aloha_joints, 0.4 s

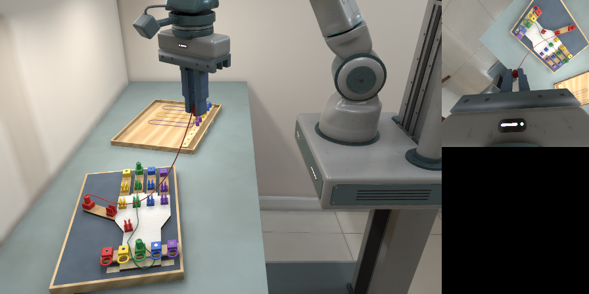R joints 11 26 64 98 -25 72 5, 435 284 337, 1 -1 -100, 81 -59 1, 11. Torso joints 573. Base. Camera 389 839 569, 1 -87 -49, -100 0 -1
[0.186, 0.446, 1.112, 1.714, -0.430, 1.248, 0.086, 0.10, 0.573, 0.000, 0.000, 0.000]

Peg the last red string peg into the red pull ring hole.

[0.135, 0.480, 1.088, 1.670, -0.453, 1.266, 0.105, 0.00, 0.573, 0.000, 0.000, 0.000]
